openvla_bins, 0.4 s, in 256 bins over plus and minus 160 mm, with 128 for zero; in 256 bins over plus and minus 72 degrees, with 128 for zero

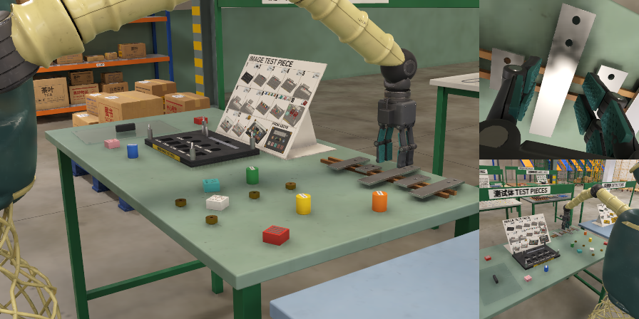R 394 -6 1476, 3 96 27, 59 20 -78, 53. Base. Camera 466, -3 -96 -27

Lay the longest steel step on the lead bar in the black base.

127 127 129 128 128 128 120 128 128 128
